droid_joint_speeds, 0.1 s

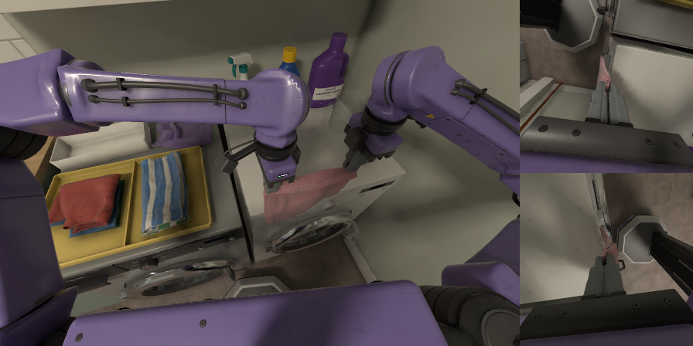R joints 95 70 111 126 -18 -141 13, 376 -252 202, 0 0 -100, -98 -20 0, 4. L joints 125 13 83 106 -25 -100 41, 337 -51 202, 0 0 -100, 98 19 0, 7. Torso joints 706. Base. Head -5 55. Camera 122 -7 561, 57 -5 -82, -9 -100 0

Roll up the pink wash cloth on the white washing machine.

[-0.20, -0.36, 0.09, -0.46, -0.17, -0.13, -0.04, 0.98, -0.20, 0.04, -0.03, -0.29, -0.10, -0.18, -0.20, 0.92, -0.003, 0.000, 0.000, 0.00, 0.00, 0.00]
